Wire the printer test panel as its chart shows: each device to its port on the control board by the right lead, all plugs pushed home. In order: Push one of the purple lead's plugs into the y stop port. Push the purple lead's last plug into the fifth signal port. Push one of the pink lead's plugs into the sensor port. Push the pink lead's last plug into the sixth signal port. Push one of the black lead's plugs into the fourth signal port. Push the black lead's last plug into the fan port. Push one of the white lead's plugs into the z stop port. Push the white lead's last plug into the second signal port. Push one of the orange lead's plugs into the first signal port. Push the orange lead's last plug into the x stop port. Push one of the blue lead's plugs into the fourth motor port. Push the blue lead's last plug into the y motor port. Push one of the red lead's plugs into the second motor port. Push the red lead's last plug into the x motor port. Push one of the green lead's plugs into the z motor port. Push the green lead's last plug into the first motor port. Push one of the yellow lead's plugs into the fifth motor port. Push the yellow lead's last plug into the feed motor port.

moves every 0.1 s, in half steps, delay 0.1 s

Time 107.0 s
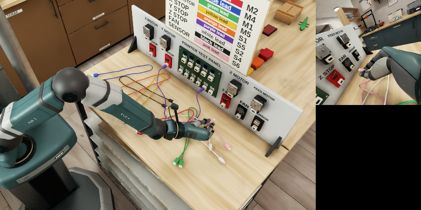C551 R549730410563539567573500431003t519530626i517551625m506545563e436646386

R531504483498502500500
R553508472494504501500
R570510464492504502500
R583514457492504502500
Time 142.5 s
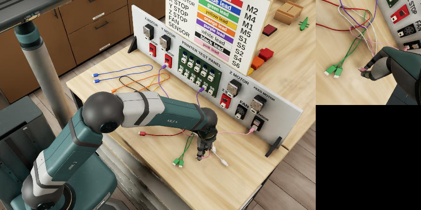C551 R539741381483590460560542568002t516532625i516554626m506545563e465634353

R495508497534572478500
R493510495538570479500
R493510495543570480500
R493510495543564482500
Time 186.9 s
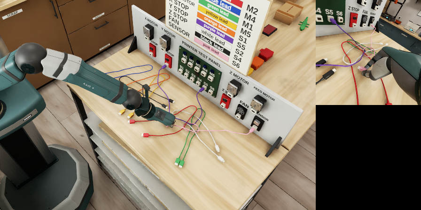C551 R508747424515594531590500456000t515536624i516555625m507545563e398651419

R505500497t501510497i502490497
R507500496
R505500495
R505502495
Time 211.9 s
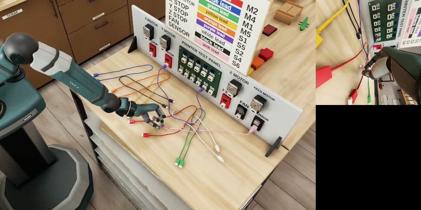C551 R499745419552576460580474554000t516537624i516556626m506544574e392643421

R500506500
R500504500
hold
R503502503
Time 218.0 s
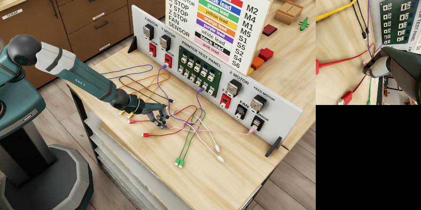C551 R502747420543579455578493562000t515541624i517553626m506544568e394646422

R505500505
R505500505
hold
hold
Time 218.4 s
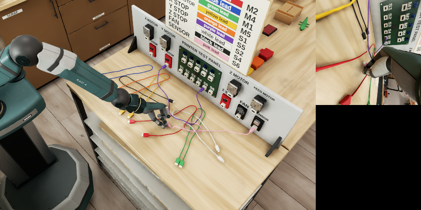C551 R503747421543579455578493562000t515541624i516552626m506544568e395647422

Ri501497499
hold
hold
Rt500504499i500499500m500500501
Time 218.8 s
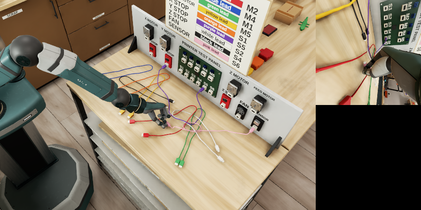C551 R503747421543579456578493562000t515540625i517551626m506544568e395647422

R500500500t500502499i500501500m500500502
Rt500503498i500499499m500500503
Rt501505498i501498499m500500502
Rt500503499i501500500
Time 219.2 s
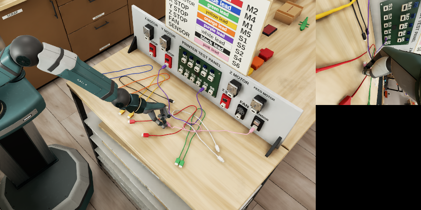C551 R504747421543579456578493562000t514540625i517551625m506544570e395647422

Ri500501500
Rm500500501
hold
Ri500502500m500500501
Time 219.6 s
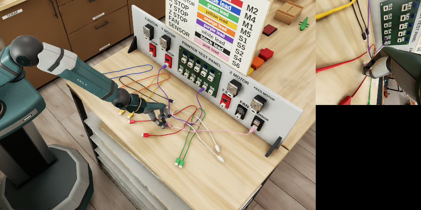C551 R504747421543579456578493562000t514539625i518550625m506544571e395647422

Rm500500501
hold
hold
hold
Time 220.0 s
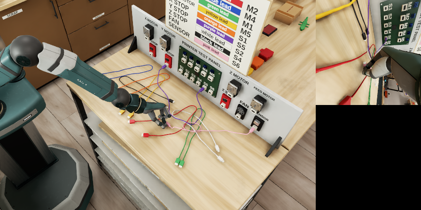C551 R504747421543579456578493562000t514539625i518550625m506544572e395647422

hold
Rt501503498
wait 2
Rt500505499i500500499m500500499
R500498500502502502500m500500498
R500496500507506505500m500500497
R502494498516514509500i500501500
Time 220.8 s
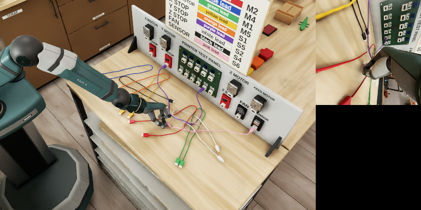C551 R504747421542579456578493562000t515538624i518549625m506544571e395647422

R503490495526522515500t500504498i500502500m500500499
R505488495531528518500m500500501
R507484494528528516500
R509482494521522512500t500505499i500501500
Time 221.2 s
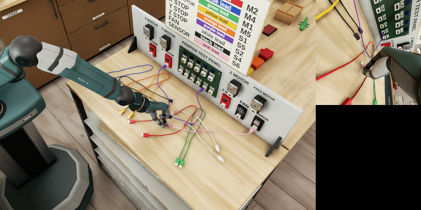C551 R504746421528589464587492549000t514539624i518550625m506544570e395647421

R513478493512512508500m500500499
R513480493m500500498
R507488496500502500500t500504498i500502500
Rt500503498m500500499
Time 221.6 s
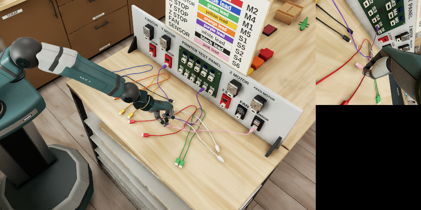C551 R506742420519594471592493539000t514539624i518550625m506544570e395647421

Ri500502500m500500501
Rt500504499i500501500m500500501
R498500502500500498500m500501500
R498502509501500496500m500500499
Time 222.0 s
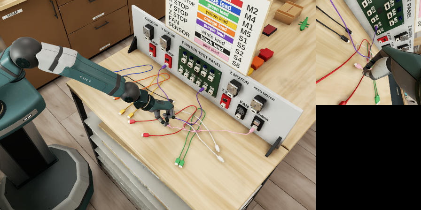C551 R506742420519594471592493538000t514538624i518549625m506544569e395647421

R497506515503500493500i500502500
R498508511i500502500
R499510504i500502500
R500510500i500502500
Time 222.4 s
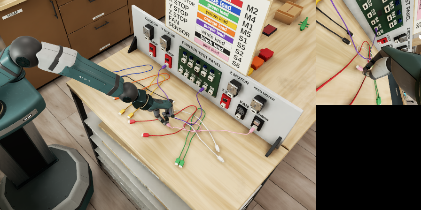C551 R506743422523593472592489538000t514539624i518549625m506544568e395647421

R500508500i500502500
R500504500i500502500
R500504500i500502500
Ri500502500
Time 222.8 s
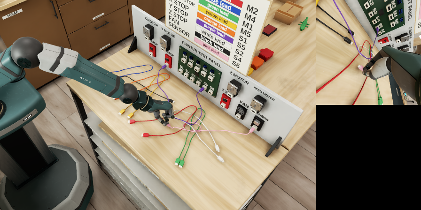C551 R506744422522593472592489538000t514539624i518549625m506544568e396648421

Ri500502500
R503500503i500502500
R505500505i500502500
R505502505i500502500
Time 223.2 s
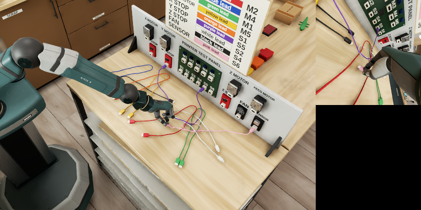C551 R506745423523593472592489538000t514539624i518549625m506544568e396648421

R503500503t500503498i500502500
R502500502
hold
hold
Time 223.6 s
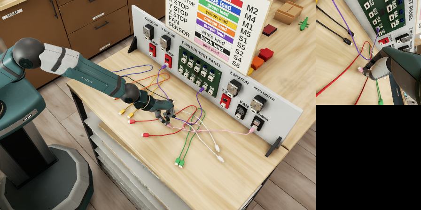C551 R507745423523593472592489539000t514538623i518549625m506544568e396649422

hold
R498502500503502493500
R500504498505504487500
R500506498504504489500
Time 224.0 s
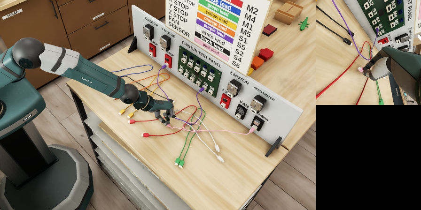C551 R507745423525593473592486537000t514538623i518549625m506544568e396649422

R500506500
R500506500
Rt501507499i500500499
R502506502t502511498i501495498m500500499
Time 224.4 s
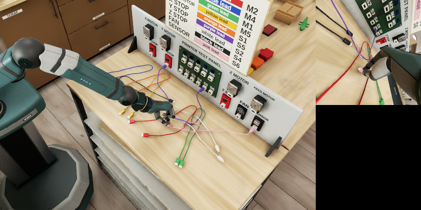C551 R507746423528592474591482536000t514538623i518549625m506544568e396648422

R505506505t502513497i501494497m500500497
R508506507500498500500t502514496
R508506508t502512497i500495498m500500497
R508508508i499495498m500501498
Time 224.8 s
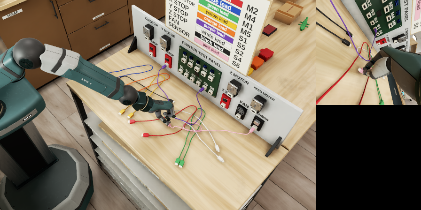C551 R508745424529592474591482537000t513540624i519548625m506544566e397649422

R508508507t502510498i499497498m500501499
R508510507m500500501
R508510507i500498499m500500502
R508510507500498502500t505510498i500497499
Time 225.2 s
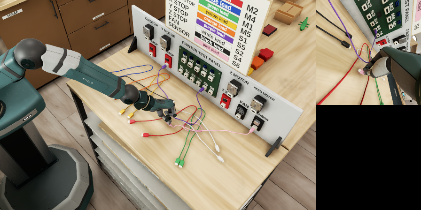C551 R509745425529592475591482537000t511541624i518547624m506544565e397650422

R505510505t505501501i499504502m500500503
Rm500499505
R500508502500500500500m500499506
Rm500500505
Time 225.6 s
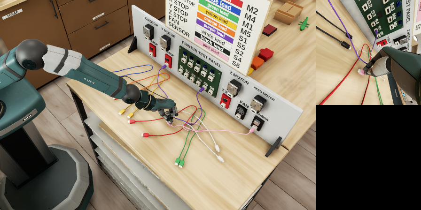C551 R510746426529592475591482538000t509543624i517550625m506544569e398651423

Rm500500503
Rm500500502
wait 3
Rt506500500
Ri500501500
hold
R500508502
Rt506500500i500503501
hold
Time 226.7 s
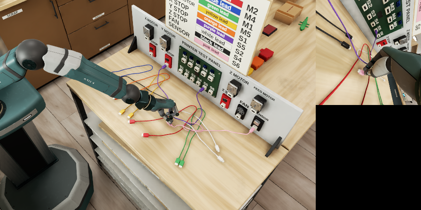C551 R510746426529592475591482538000t509542624i518549625m506543574e398651423

Rt505500500
Rt506507498i501494498m500500499
Rt506510497i502491496m500500497
Rt506509497i501492497
Rt506507498i500495498m500500497
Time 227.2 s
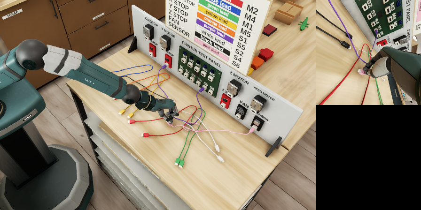C551 R510746426529592475591482538000t509543623i519549625m506543573e398651423

R500504502t506508498i500494498m500500497
R500494502t506505499i500495498m500500497
R500486502498498500500
R498482500488490501500t506500500i499499499m500500501
R495486497478482501500t505490501i498511501m500500504
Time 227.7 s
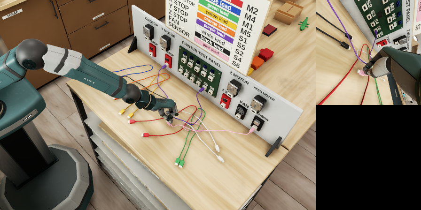C551 R510745426529592474591483538000t510544623i519547624m506543568e397650423

R495494495468472503500t506485501i498515501m500500506
R495498495464468504500t505486501i498516501
R495498495470472502500i498513500
R497498497478482501500
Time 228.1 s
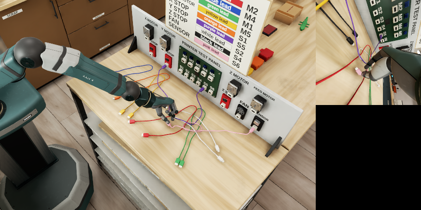C551 R510743425533586461582494556006t515531624i517559625m506543574e397649423

R500498498490490500500
hold
R500500500500500500500
hold
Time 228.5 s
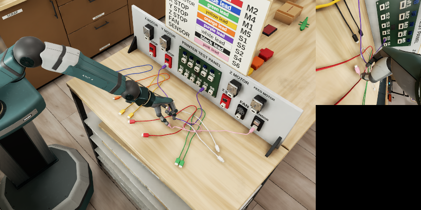C551 R510742424537582456577500564013t515527625i516567625m506543574e396649423

hold
hold
hold
hold
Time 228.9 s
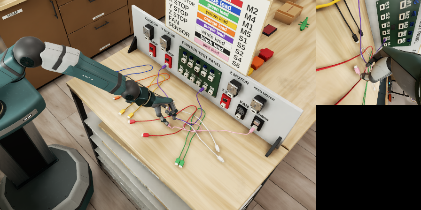C551 R510742424537582456577500564014t515527625i516567625m506543574e396649423

hold
hold
hold
hold
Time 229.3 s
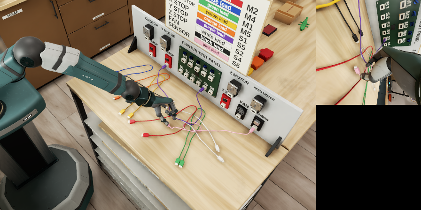C551 R510742424537582456577500564014t515527625i516567625m506543574e396649423

hold
hold
hold
hold
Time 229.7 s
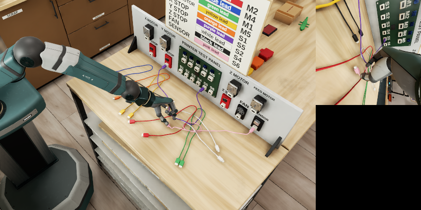C551 R510742424537582456577500564014t515527625i516567625m506543574e396649423

R491502496505504503500t500504500i500498500
R484504491508508507500t500507500i500496500
R484506491510510508500
R486506493510510508500t500506500i500496500
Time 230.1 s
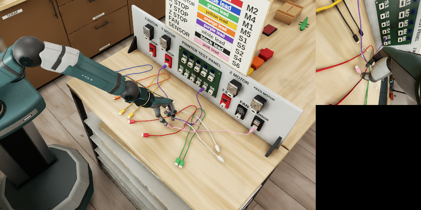C551 R508743424535583457578500562012t515528625i516566625m506543574e396648423

R491502496i500495500
R495500497502502502500
Rt500503499i500497499
Rt500507498i501494498m500500498
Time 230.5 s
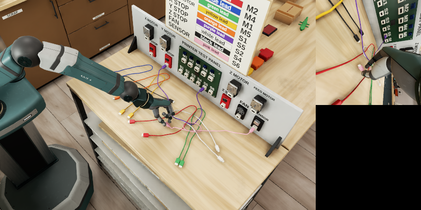C551 R506744423529587459582500558002t515535625i516561625m506543574e395648422

Rt499500500i500499500m499500500
Rt500498500
Rt500496501m500500501
hold
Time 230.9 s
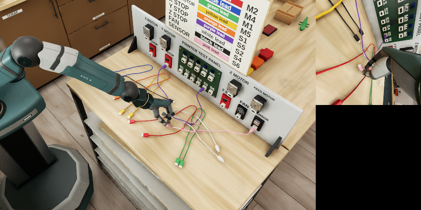C551 R506744422529587459582500558000t515537624i516557625m506543574e396648422

hold
R495504497497498497500
R492508493495496495500
R492508493495496497500
